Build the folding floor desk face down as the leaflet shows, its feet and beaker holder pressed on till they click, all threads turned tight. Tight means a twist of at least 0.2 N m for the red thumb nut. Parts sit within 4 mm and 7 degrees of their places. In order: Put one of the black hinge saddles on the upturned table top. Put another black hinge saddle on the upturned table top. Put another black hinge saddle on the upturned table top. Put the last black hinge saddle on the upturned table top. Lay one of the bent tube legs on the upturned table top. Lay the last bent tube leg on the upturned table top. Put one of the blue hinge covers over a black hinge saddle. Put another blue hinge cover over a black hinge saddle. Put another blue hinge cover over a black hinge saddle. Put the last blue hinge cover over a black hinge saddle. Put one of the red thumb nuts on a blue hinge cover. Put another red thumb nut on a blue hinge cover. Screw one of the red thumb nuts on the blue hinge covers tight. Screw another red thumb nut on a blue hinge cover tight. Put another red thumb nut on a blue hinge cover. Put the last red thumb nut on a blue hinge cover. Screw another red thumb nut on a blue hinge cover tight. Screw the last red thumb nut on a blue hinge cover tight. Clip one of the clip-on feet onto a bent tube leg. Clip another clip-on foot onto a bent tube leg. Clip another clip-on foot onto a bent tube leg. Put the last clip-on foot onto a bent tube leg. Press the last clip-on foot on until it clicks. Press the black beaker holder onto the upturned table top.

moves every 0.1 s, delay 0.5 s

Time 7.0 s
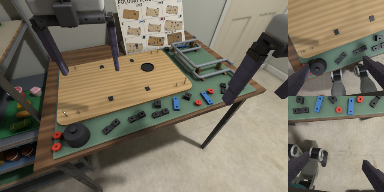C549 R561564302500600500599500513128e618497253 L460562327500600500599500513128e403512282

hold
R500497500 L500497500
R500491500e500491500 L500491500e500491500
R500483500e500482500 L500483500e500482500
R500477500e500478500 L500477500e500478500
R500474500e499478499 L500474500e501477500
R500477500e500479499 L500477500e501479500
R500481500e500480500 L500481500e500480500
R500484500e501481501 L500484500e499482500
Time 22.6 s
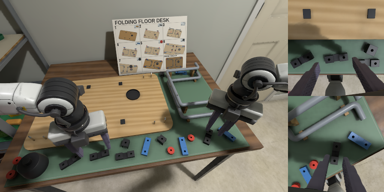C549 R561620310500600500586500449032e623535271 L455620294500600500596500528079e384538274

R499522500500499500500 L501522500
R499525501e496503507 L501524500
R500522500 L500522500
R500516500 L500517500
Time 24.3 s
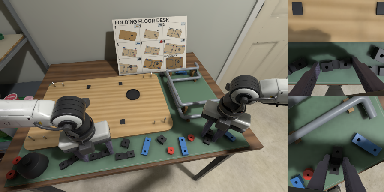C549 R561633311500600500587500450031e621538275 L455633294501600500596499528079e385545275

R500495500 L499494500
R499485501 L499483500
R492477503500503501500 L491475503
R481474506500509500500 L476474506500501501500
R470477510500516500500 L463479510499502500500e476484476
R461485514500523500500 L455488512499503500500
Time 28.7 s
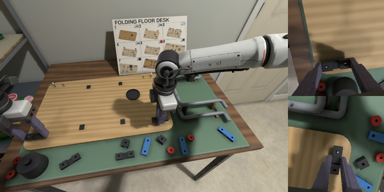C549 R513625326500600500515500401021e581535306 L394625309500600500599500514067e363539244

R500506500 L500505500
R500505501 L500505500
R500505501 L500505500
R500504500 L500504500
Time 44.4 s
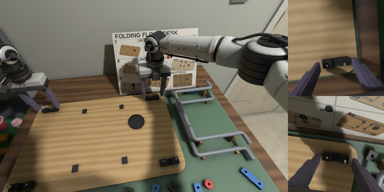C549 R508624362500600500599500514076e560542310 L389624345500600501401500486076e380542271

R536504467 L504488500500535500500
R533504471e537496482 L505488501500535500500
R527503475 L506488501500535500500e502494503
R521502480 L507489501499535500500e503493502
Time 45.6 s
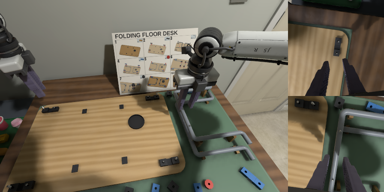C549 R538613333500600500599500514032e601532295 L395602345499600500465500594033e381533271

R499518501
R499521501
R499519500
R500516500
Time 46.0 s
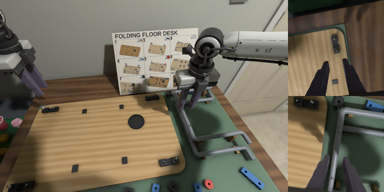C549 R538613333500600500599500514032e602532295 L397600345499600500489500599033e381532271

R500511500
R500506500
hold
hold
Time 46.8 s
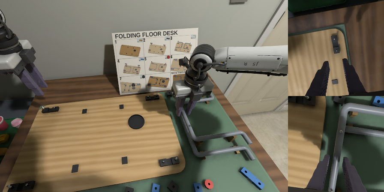C549 R538624333500600500599500514032e600538296 L397600345500600500489500599033e381532271

hold
hold
hold
hold
R500498500
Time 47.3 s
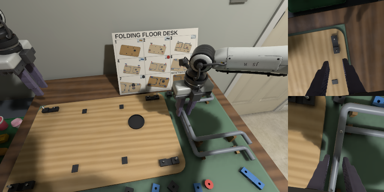C549 R538624333500600500599500514022e600538296 L397600345500600500489500599033e381532271

R499489500
R496479500
R483476497 L500500500
R468479492
R458489490
R453498489
R451504489e459499518
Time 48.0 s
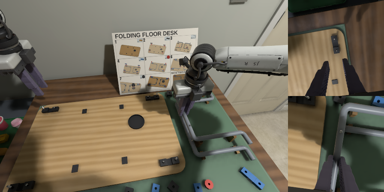C549 R538623333500600500599500514015e600537296 L397600345500600500489500599033e381532271

R451505489
R451504489
R451504489
R451505489
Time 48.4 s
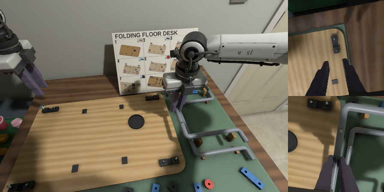C549 R525614331500600500599500514015e593534300 L397600345500600500489500599033e381532272

R452505489
R454504489
R456503490
R462503491
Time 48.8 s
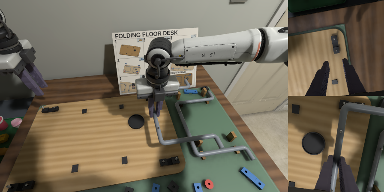C549 R504616326500600500599500514015e575534308 L397600345499600500489500599033e381532272

R469503493
R476502495
R483501496
R491500498
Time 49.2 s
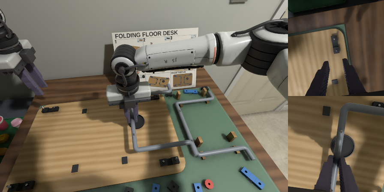C549 R482619321500600500599500514015e555537310 L397600345499600500489500599033e381532272

hold
hold
hold
R501501500
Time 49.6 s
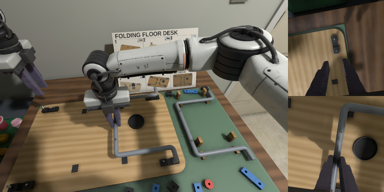C549 R468620318500600500599500514015e541539309 L397600345499600500489500599033e381532272

R501503500
R500505500
R500505500500500499500
R501505500
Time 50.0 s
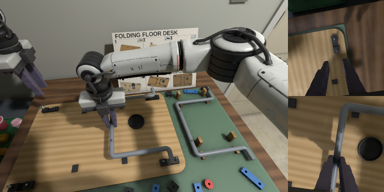C549 R465620318500600500599500514015e539539308 L397600345500600500489500599033e381532272

R501505500
R500505500
R500505500
R500505500
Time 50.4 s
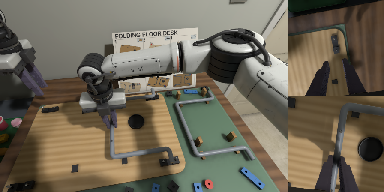C549 R466622318500600500599500514015e539540308 L397600345500600500489500599033e381532272

R500505500
R500505500
R500505500
R500505500
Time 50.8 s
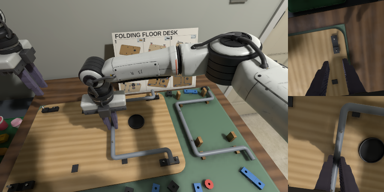C549 R466624318500600500599500514015e539541308 L397600345500600500489500599033e381532272

R500505500
R500505500
R500505500
R501505499
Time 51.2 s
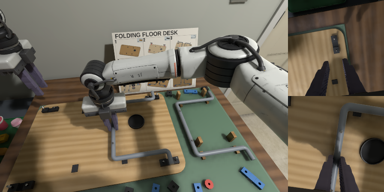C549 R466627318500600500599500514015e538543308 L397600345500600500489500599033e381532272

R501505499
R500503500
R499501500
hold
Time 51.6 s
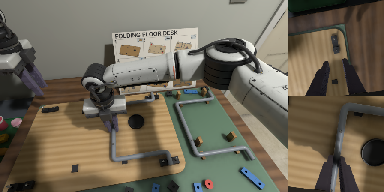C549 R466629318500600500599500514015e538544308 L397600345500600500489500599033e381532272

hold
R500500500500499500515
hold
hold
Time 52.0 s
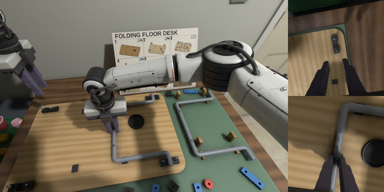C549 R466631318501600500599499514015e537545308 L397600345500600500489500599033e381532272

hold
hold
hold
R500494500 L506501500500502500500
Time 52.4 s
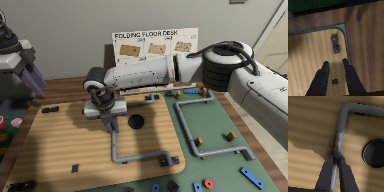C549 R466631318500600500599500515015e538545308 L397600345500600500489500599033e381532272

R500482500 L517503500499506500500
R502469500500501500540 L530506500499510500500
R504459500500501500540 L540508499500513500500
R514459500500503500540 L546509499500516499500
R531467499500507500540e534475504 L549510499500517499500
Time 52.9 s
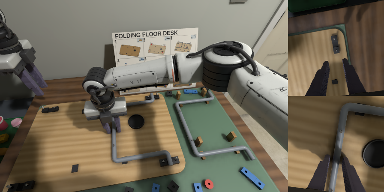C549 R466631318500600500599500515030e538545308 L397600345500600500489500599033e381532272

R545478498500510500500e546481504 L551511500500517500500e519501516
R551488498499511500500e550491502 L551510500500517500500
R553494498499511500500e552494498 L551509500500517500500
R554497498499511500500e551496494 L550511499500517500500
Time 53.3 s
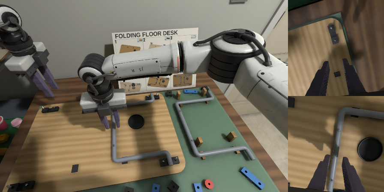C549 R466619318500600500599500514038e540539309 L409602345499600500503500600033e384533274

R554495498499511499500e550496490 L550511499500517499500
R554495498500511499500e549496486 L551510500500517499500
R553495498500511499500e550497482 L551510500500517500500
R553495499499511499500e549496478 L551509500500518500500
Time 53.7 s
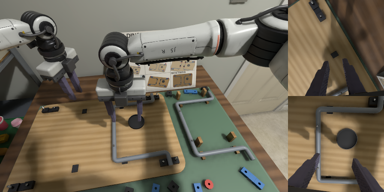C549 R484609317499600501600501501078e558531310 L431607345500600500529500596033e392534281

R554495498499511499500 L550510499500518500500
R553495498500511499500 L550510500500517499500
R553495498500511499500 L550510500501516499500
R553495498499511500500 L548510500501516500500
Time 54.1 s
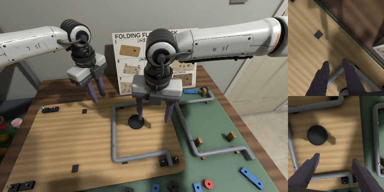C549 R507606316499600501599501484078e582529305 L453612344500600499553501585033e404536288

R553495498499511500500 L543509500500515500500
R551495498500511499500 L536507499500512500500
R546495498500510499500 L529506500501510500500
R539496499500508499500 L521504500501508499500
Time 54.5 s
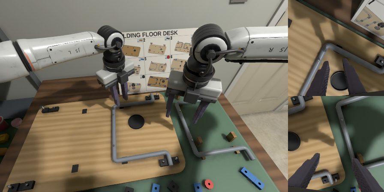C549 R531604315499600501595501467078e603529293 L475616343500600499574501568033e421539293

R531497499500506499500 L514503500500505499500
R523498500500505499500
R515498500500504499500
R506499500
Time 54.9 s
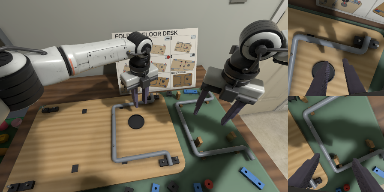C549 R554602313499600500588501452078e620532276 L494620343499600499587501550033e439543294

hold
hold
B499500496
R500500500 B495500483
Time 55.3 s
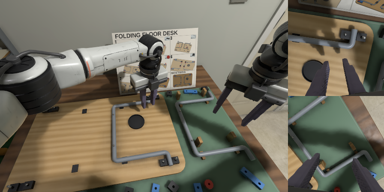C549 R568600313499600500582501443078e626534264 L501621343500600499591501542033e446544294

B489500465
R502500499 L502499499 B484501450
R502500498 L503499499 B481501441
B480501437
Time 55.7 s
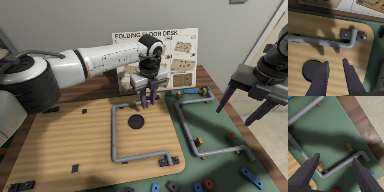C549 R570600313500600501581500442078e627534263 L501621343500600499590500543033e445544294

B481501440
B484501449
B489501464
R499500501 B495500481
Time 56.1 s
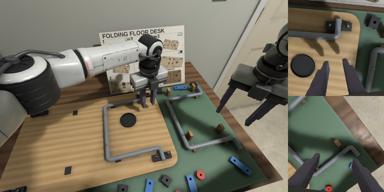C549 R570600313500600500581500442078e627534263 L501621343500600499590500543033e445544294

L498501501
R499500502 L498501501
R499500501 L499500500
hold
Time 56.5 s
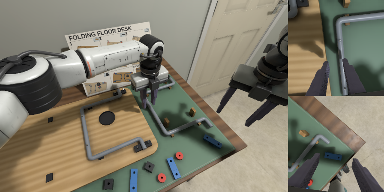C549 R570600313500600501581501442078e627535263 L501621343500600499590501543033e446544294

hold
hold
hold
L499509499
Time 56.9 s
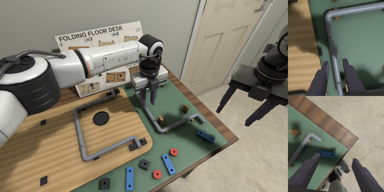C549 R570600313500600501581500442078e627534263 L501621343500600499590501543033e445544294

L498517499500499500500
L498521500
L499520500
L500516500
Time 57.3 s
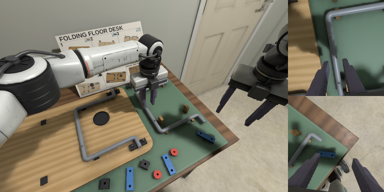C549 R570600313500600501581500442078e627534263 L501621343500600499590500543033e445544294

L500511500501500500475
L500506500
hold
hold
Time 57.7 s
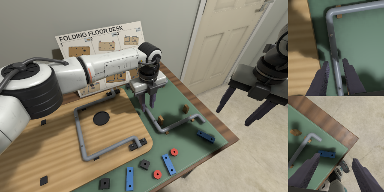C549 R570600313500600501581500442078e627534263 L500628342500600499590500543033e445547294

hold
hold
hold
hold
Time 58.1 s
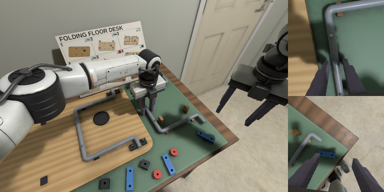C549 R570600313500600501581500442078e627534263 L500632343500600500590500544027e446550293

L500498500
L500488500
L500475500
L498464498500499499500
L495459496500497499500
L488468491500488500500
L482481486500478500500
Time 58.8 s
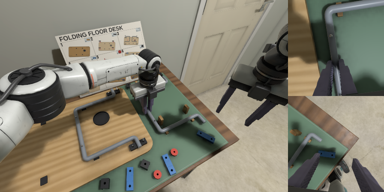C549 R570600313500600500581500442078e627534263 L500632342500600500590501543015e446550293

L478492483500474499500
L477498482499474499500
L478501482499475500500
L478502482499475500500
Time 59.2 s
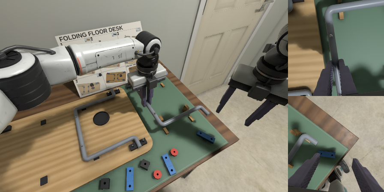C549 R570600313500600500581500442078e627534263 L499616341500600500588500547015e441542294

L477502482500474500500
L477502482500474500500
L477502482500474500500
L477502483500474500500
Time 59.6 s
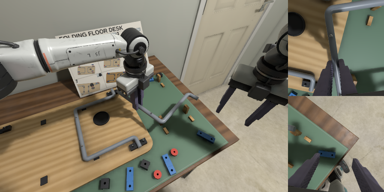C549 R570600313500600500581500442078e627534263 L489614334500600500563500578015e427538294

L476502484500475499500
L475502485500475499500
L475502486499474500500
L475502487499474501500
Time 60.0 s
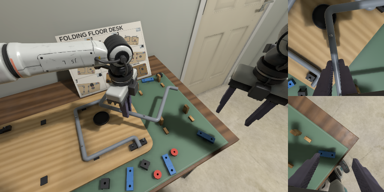C549 R570600313500600500581500442078e627534263 L479615326500600500528500596015e415537292

L474502488500475501500
L473501489501475500500
L473501489500474500500e478497484
L473502490500474500500e479496483
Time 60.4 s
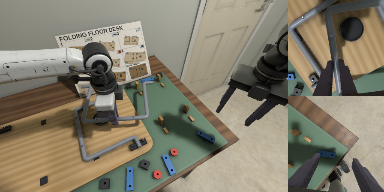C549 R570600313500600500581500442078e627534263 L468616319501600500488500599015e402537287

L473502492500475500500
L472502492500475501500
L471501493500474501500
L471502494500474500500
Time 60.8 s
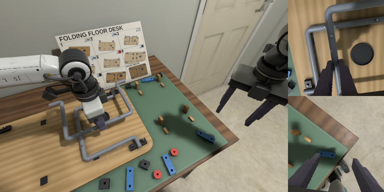C549 R570600313500600500581500442078e627535263 L456617314500600500451500587015e391537281

L472502494500475500500
L472502495500475501500
L471502496500475501500
L471502496500475501500
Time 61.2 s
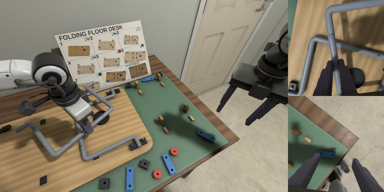C549 R570599313500600501581500442078e627534263 L444617310500600500421500561015e382536273

L471501496500475501500
L471501496500474501500e490498482
L471502496500474501500e490497481
L472502496500476501500
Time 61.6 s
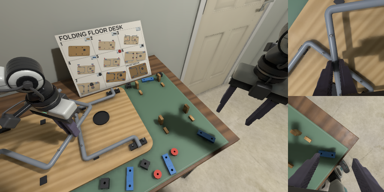C549 R570599313500600501581500442078e627534263 L431618308501600500403501525015e374537263

L476501497500480501500
L482500498500484501500
L490500499500491501500
hold
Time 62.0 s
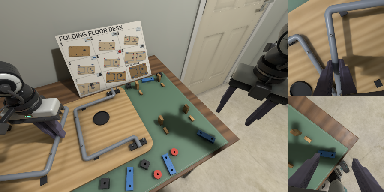C549 R570600313500600501581500442078e627535263 L418620306500600500401500485015e368538254

hold
hold
L501501499
L500503499
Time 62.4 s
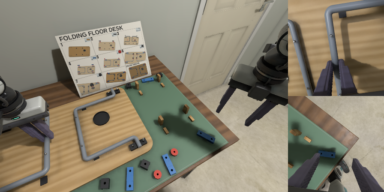C549 R570600313500600500581500442078e627534263 L409620305500600500410500457015e364538247

L500505500499500500500
L500505500
L500505500
L500505500
L500505500
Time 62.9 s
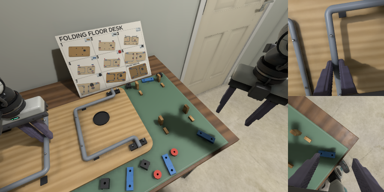C549 R570600313500600501581500442078e627534263 L409621305500600500410500457015e364538247

L500505500
L500505500
L500505499
L500505499
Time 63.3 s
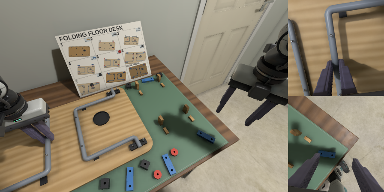C549 R570600313500600501581500442078e627534263 L409623305500600500410500457015e364539247

L500505500
L500504500
L500504500
L500505500
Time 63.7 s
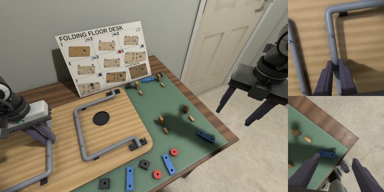C549 R570600313500600501581500442078e627534263 L409625305500600500410500457015e365540248

L500505500
L500505500
L500505500
L499503500
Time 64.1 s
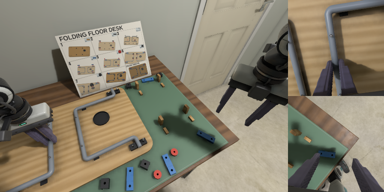C549 R570600313500600501581500442078e627534263 L409628305500600500410500457015e365541248

L500501500
hold
L500500500
hold
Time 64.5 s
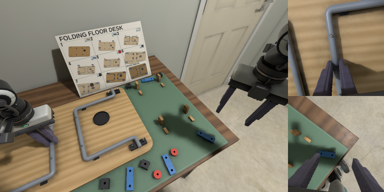C549 R570600313500600501581500442078e627534263 L409630305500600500410500457015e365542248

L500500500500500500515
hold
hold
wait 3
R500500503500501500460 L500494499
